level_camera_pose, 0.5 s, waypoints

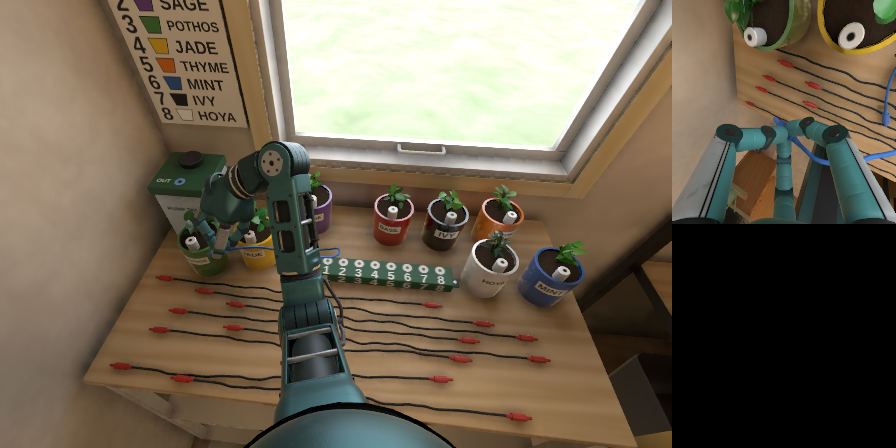R -232 506 386, -38 89 -23, 88 28 -38, 2, tips 0 -4 142, 10 6 150, -11 6 150. Base. Head 6 48. Camera 712, 0 75 66, 100 0 0
R442627346462589477588528462002t500500500i500500500m500500500 B500500500 E500500

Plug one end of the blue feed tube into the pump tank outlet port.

R437610369498600495598500479022i466481469m534481468
